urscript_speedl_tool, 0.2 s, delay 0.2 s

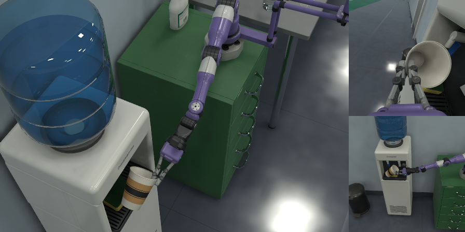R -84 1279 711, -49 26 -83, -86 -27 43, 4. Camera 1432, -2 80 60, 100 2 0

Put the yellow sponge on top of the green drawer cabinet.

speedl(in_tool([-0.041, 0.067, 0.011, -0.17, -0.04, -0.02]), a=5)
rq_move(255)
